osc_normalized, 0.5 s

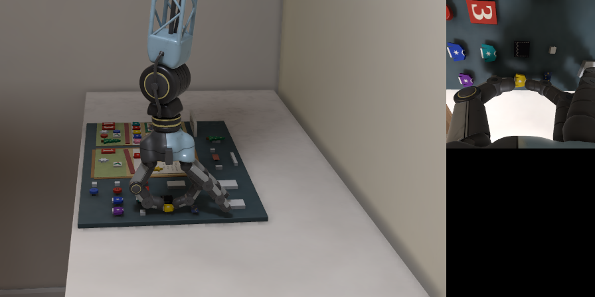R 539 -117 878, 3 0 -100, 99 -14 3, 17, tips 0 -22 158, 30 121 160, 0 18 160, -30 118 162. Camera 249 -1532 1542, 26 90 -34, 96 -27 3

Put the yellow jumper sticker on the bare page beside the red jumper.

[-0.011, 0.302, 0.110, 0.000, 0.000, 0.000, 0.82, 0.000, 0.000, 0.000, 0.000, 0.000, 0.000, 0.000, 0.000, 0.000, 0.000, 0.000, 0.000]
